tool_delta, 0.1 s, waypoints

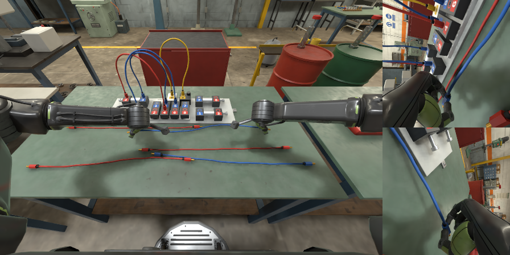R 329 486 413, 55 83 -12, 7 9 99, 3, tips 18 33 107, 19 58 108, 7 45 62, -10 42 56, -22 42 51. L -260 483 392, -55 83 -9, 4 -8 -100, 3, tips 18 -34 107, 18 -58 108, 7 -45 62, -10 -43 56, -22 -42 51. Base. Head 0 49. Camera 523, 0 75 66, 100 0 0

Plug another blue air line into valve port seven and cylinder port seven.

R498495475499518496497t501513494i502490494m500500499r500500500l501499501 L492501477499518500497t501488493i502509495m500500499r500500500l500500500 B500500500
